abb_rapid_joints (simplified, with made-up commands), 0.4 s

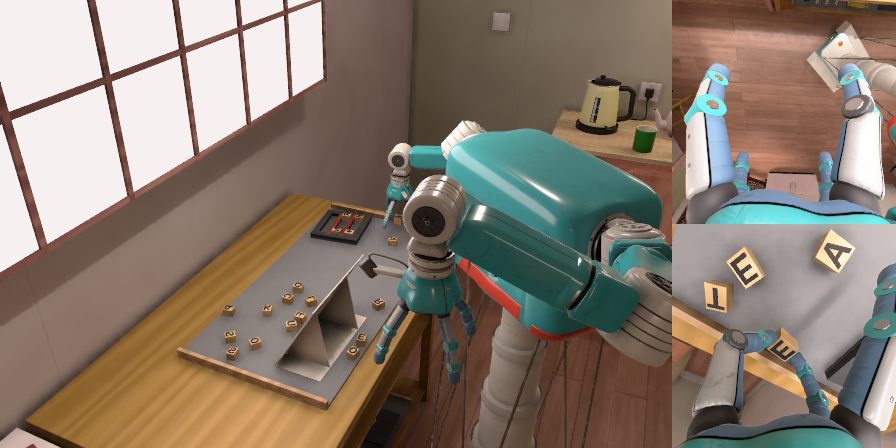R joints -54 36 47 101 62 -84 13, -26 -665 57, 0 0 -100, 56 -83 0, 22, tips 0 -19 122, 96 0 108, 0 17 123, -98 0 106. L joints 94 68 -59 88 -74 112 -45, 463 318 462, 0 0 -100, 0 -100 0, 126, tips 0 73 123, 73 0 123, 0 -73 123, -73 0 123. Torso joints 530. Base. Camera 835 902 1043, -33 -81 -49, -92 39 -2
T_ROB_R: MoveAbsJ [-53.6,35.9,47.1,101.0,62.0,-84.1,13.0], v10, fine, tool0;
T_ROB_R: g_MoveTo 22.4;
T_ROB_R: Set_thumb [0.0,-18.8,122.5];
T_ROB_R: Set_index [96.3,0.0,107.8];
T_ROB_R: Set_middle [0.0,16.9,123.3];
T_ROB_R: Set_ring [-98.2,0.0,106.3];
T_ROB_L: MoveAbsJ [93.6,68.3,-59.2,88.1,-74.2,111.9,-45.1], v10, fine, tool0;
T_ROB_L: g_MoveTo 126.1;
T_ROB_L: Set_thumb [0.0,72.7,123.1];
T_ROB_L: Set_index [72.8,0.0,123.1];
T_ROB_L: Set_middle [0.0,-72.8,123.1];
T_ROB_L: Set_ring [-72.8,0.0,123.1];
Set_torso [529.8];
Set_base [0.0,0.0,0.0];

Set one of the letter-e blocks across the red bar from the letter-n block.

T_ROB_R: MoveAbsJ [-43.8,46.7,42.7,94.8,63.0,-89.6,15.9], v300, fine, tool0;
T_ROB_R: g_MoveTo 7.4;
T_ROB_R: Set_thumb [0.0,-13.0,119.8];
T_ROB_R: Set_index [98.4,0.0,105.8];
T_ROB_R: Set_middle [0.0,8.7,120.2];
T_ROB_R: Set_ring [-97.9,0.0,106.7];
T_ROB_L: MoveAbsJ [93.6,68.3,-59.2,88.0,-74.2,111.9,-45.2], v10, fine, tool0;
